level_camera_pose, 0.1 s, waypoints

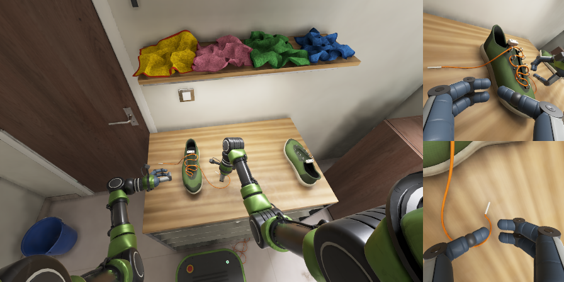R 61 866 445, -8 96 28, 22 -26 94, 13, tips 0 -15 130, 12 15 131, -12 15 131. L -215 814 407, 58 50 65, 81 -41 -41, 10, tips 0 14 130, 12 -13 130, -12 -13 131. Base. Camera 1787, 0 80 60, 100 0 0
R515717361492596528522474594013t500500500i500500500m500500500 L446703352558550565581459459010t500500500i500500500m500500500 B500500500

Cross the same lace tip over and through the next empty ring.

R519715360497600501584502554012t500501500 L446703352557550565582459460011
